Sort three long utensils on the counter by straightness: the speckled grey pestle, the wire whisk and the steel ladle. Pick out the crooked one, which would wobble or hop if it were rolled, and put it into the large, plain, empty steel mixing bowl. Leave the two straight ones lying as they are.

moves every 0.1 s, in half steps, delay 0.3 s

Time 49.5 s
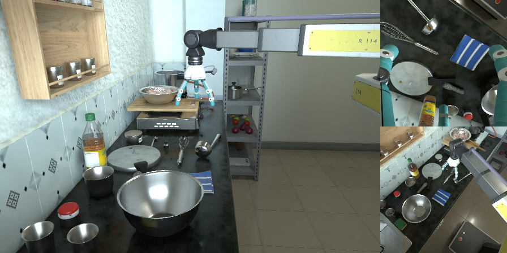C519 R505571529500600500492500400142t500418647i571541647m429541647e528509518

hold
R501500501497500500500t500504500i497498500m503498500
R503500506494502503500t500507500i494497500m506497500
R507500513487504504500t500510500i491495500m509495500
R513498518483506506500t500510500i491495500m509495500
R517494525476510507500t500509500i491495500m509495500
R522490529472512509500t500507500i491495500m509495500
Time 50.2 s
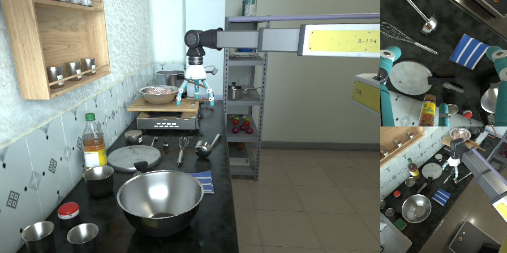C519 R506571529499600497491497400137t500423647i566538647m434538647e528509519

R522486532468512510500t500505500i491495500m509495500
R522482532468512510500t500505500i491494500m509494500
R522478532468512510500t500506500i491494500m509494500
R523472531468510510500t500507500i491494500m509494500
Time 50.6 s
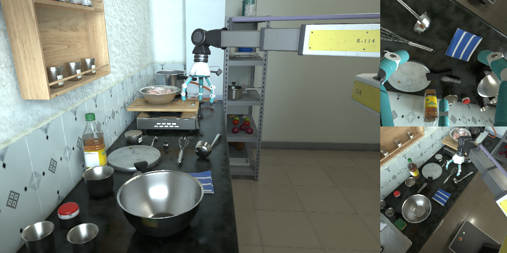C519 R509569534492597479485478404113t500434647i555532647m445532647e534509532

R523468531468510510500t500508500i490495500m510495500
R522466532468512510500t500508500i490495500m510495500
R522462532468512510500t500508500i490494500m510494500
R522458532468512510500t500508500i490494500m510494500
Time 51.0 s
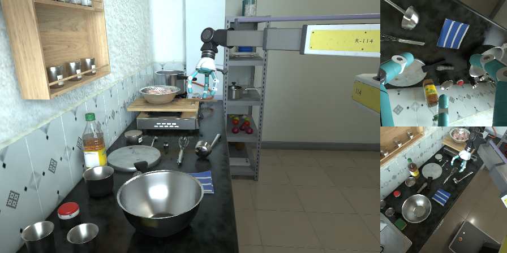C519 R514564541482588457480454414092t500442647i545525647m455525647e543509549

R523454531468512510500t500508500i495497500m505497500
R523452531468512510500t500509500i495497500m505497500
R523450531469512509500t500510500
R522446529468512510500t500501499i497499499m503499499
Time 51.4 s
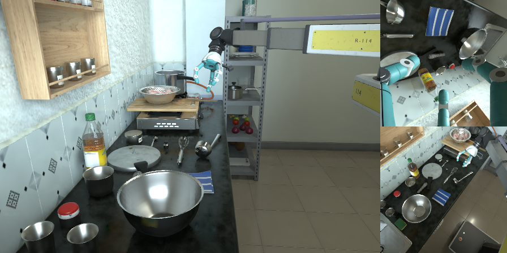C519 R518555547471574439477433429068t500451647i534519647m466519647e552509565

R520448528470510510500t500509498i488493496m512493496
R517454525475508509500t500503500i500500499m500500499
R513464518480506506500t500504500
R509474511487506504500t500501501i506503502m494503502
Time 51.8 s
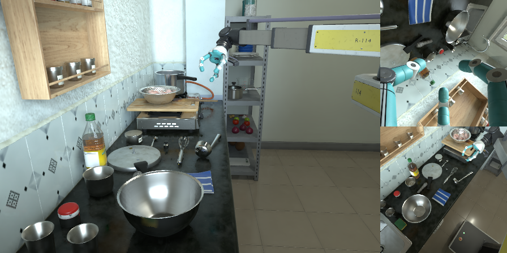C519 R522544553461556427477417449057t500459647i530517647m470517647e561509577

R504484504492504503500
hold
hold
hold
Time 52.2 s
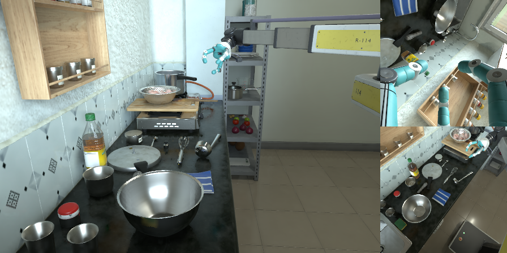C519 R525537557455544423478410461054t500464647i530517646m470517646e567509584

R501502501
R501508501e499508501
R500518500e499518501
R499526499e499526499
R500534500e499534499
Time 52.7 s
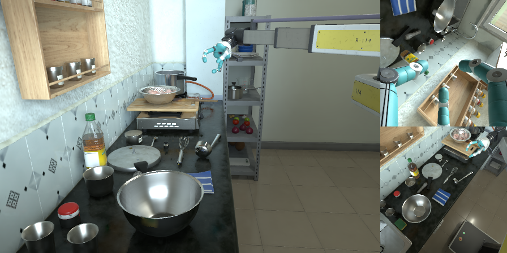C519 R525536557455544422478410462054t500465647i531517647m469517647e567509584

R500542500e500540500
R500550500e499544499
R500556500e497544497
R500556500e497544497
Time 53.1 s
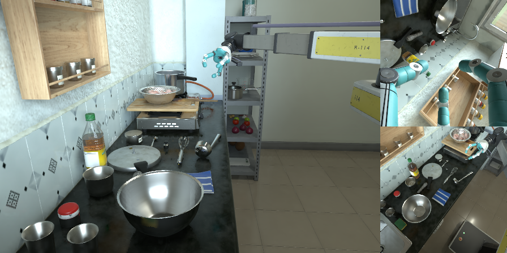C519 R525543557455544422478410462054t500465647i531517647m469517647e567515584

R500554500e499544499
R500554500e499544499
R500552500e499544499
R500550500e500544500
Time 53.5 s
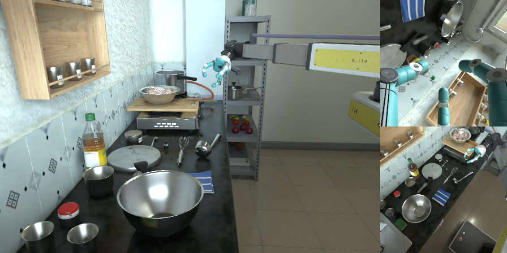C519 R525552557455545423477411461054t500465647i531517647m469517647e567525584

R500548500e500544500
R500550500e500544500
R500550500e500544500
R500550500e500544500
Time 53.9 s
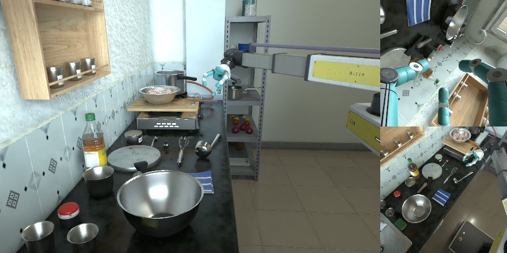C519 R525562557455545423477411461054t500465647i531517647m469517647e567535584

R500550500e500544500
R500550500e500544500
R500554500e499544499
R500552500e499544499
